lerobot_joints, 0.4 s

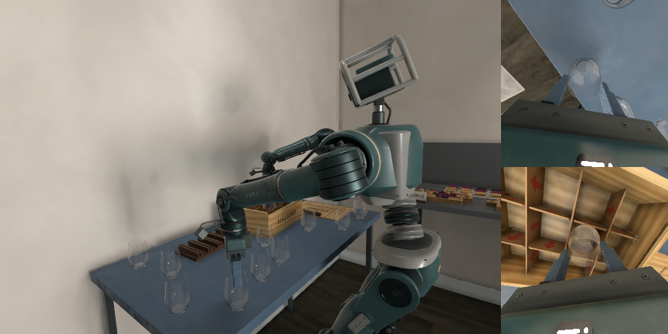R joints 98 14 -112 72 -81 74 21, 551 -77 911, 6 -6 -100, 56 -82 8, 58. L joints 76 114 -95 121 86 -73 -124, 228 504 890, 0 0 -100, 76 -65 0, 57. Torso joints 390. Base. Camera -258 988 1281, 65 -75 -15, -76 -65 -4
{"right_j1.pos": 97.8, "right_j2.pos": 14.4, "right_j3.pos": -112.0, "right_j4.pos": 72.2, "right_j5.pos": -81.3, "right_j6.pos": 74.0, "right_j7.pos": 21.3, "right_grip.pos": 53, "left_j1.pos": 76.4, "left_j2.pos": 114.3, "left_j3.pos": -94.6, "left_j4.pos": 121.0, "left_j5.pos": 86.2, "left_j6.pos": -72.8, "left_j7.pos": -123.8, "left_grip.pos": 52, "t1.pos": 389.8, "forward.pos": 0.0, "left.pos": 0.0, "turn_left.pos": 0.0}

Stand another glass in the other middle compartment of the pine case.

{"right_j1.pos": 94.7, "right_j2.pos": 15.0, "right_j3.pos": -110.5, "right_j4.pos": 68.1, "right_j5.pos": -78.6, "right_j6.pos": 73.7, "right_j7.pos": 16.1, "right_grip.pos": 46, "left_j1.pos": 76.4, "left_j2.pos": 114.3, "left_j3.pos": -94.6, "left_j4.pos": 121.0, "left_j5.pos": 86.1, "left_j6.pos": -72.8, "left_j7.pos": -123.7, "left_grip.pos": 46, "t1.pos": 389.9, "forward.pos": 0.0, "left.pos": 0.0, "turn_left.pos": 0.0}
